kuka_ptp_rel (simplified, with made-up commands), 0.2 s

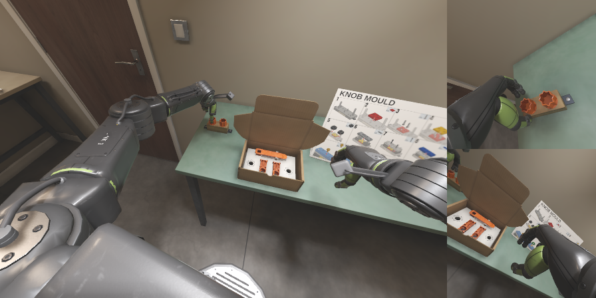R joints 64 51 -61 134 40 -88 64, 450 -148 1041, 18 3 -98, 97 14 18, 44, tips 15 17 125, 24 76 126, 7 76 126, -10 41 66, -22 39 59. L joints 77 34 -88 46 59 -50 46, 699 361 901, 0 1 -100, -93 -37 0, 48, tips 14 -15 124, 24 -78 125, 6 -79 125, -10 -40 66, -22 -40 59. Torso joints 454. Base. Head 24 48. Camera 96 32 1421, 61 27 -75, 41 -91 0

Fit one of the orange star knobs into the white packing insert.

L: PTP_REL {A1 -0.89, A2 -0.69, A3 0.13, A4 -1.31, A5 -0.10, A6 0.91, A7 -0.27}
L: GRIP(48.2)
